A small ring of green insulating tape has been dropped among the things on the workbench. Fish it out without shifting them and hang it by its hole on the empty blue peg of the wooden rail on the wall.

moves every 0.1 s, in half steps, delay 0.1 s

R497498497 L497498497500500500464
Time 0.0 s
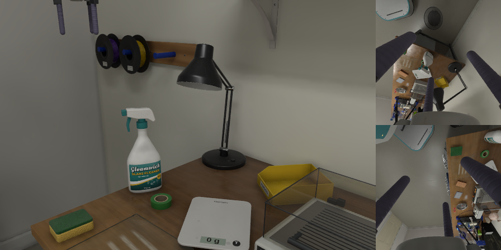C518 R394504409500600500516500599116e339479338 L414512533500600500516500599116e358479458

L503502489500502500500
L512510476499508501500
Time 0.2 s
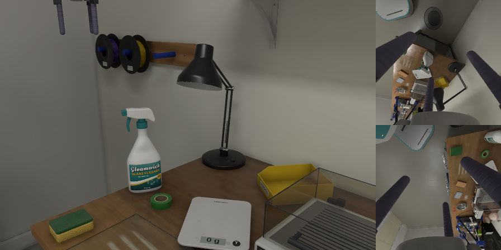C518 R394504410500600500516500599116e339479338 L414513532500600500517500599089e358479458

L526520456497514506500
L538532440496520507500
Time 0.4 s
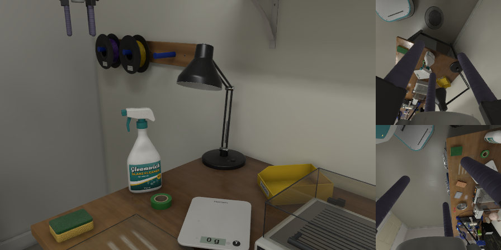C518 R394504409500600500516500599116e339479338 L417515528498600499521502598080e359479456

L545538427493524507500e522518474
L549540420493526507500e525520474
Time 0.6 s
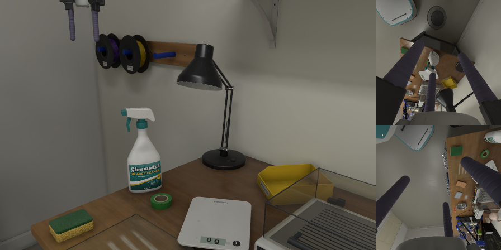C518 R395504409500600500516500599116e339479338 L422519521495600497530505595080e361481453

L551542418493528507500e525520480
L551544418492528509500e525520483
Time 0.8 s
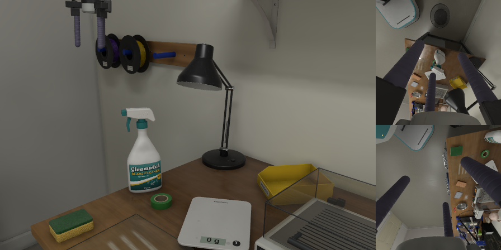C518 R395504409500600500516500599116e339479338 L428524512491599495540508591080e363483450

L551544418490528507500e528522488
L552542420490528504500e528522491
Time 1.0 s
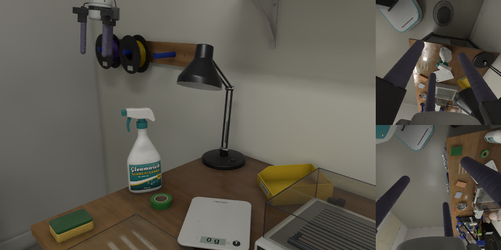C518 R394504409500600500516500599116e339479338 L434529503487599493549513586080e366486448

L549544420490528504500e528524494
R496498499 L549546420490528504500e531526497
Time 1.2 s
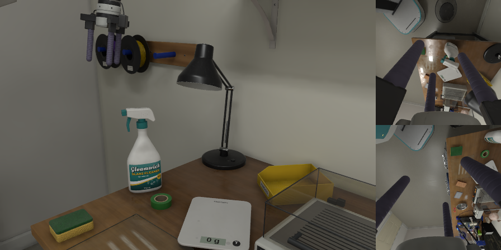C518 R394504409500600500516500599116e339479338 L442536492483598490560518578080e368488447

L549548420490530504500e534528496
L548548421489530503500e537532496
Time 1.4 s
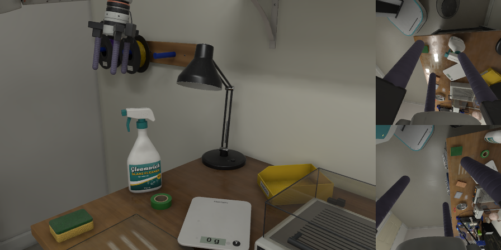C518 R394504409500600500516500599116e339479338 L448541483480597489569522569080e372491446

L547552423489532503500
L544556423489532500500
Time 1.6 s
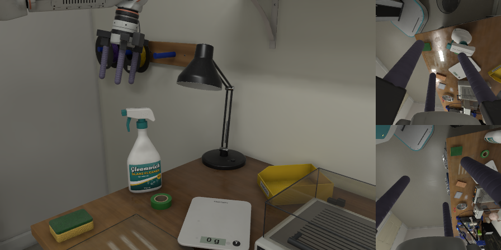C518 R394504409500600500516500599116e339479338 L452546477478597488574525562080e375495445

L541558426489532500500
L537560430490534499500
